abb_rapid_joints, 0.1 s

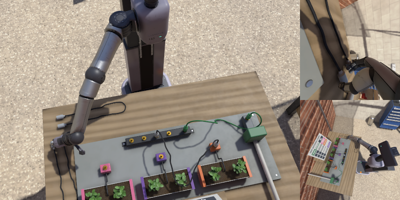R joints 85 41 9 31 121 60 -108, 423 -599 849, -43 -2 -90, 3 -100 1, 36, tips 13 15 104, 20 64 105, 6 63 105, -8 34 55. Torso joints 832. Base. Camera 997 -300 2263, -42 13 -90, 30 95 0
MoveAbsJ [84.6,40.7,8.9,30.5,120.7,59.8,-108.4], vmax, fine, tool0;
g_MoveTo 36.2;
Set_thumb [13.0,14.6,104.4];
Set_index [20.1,63.7,105.3];
Set_middle [5.9,63.0,105.3];
Set_ring [-8.2,34.0,55.3];
Set_torso [831.6];
Set_base [0.0,0.0,0.0];

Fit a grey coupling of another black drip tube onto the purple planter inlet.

MoveAbsJ [79.5,40.0,11.2,25.1,122.6,60.4,-109.8], vmax, fine, tool0;
g_MoveTo 36.5;
Set_thumb [13.1,14.5,104.9];
Set_index [20.6,63.6,105.2];
Set_middle [5.8,63.7,105.2];
Set_ring [-8.2,34.1,54.6];
Set_base [0.1,0.1,0.0];
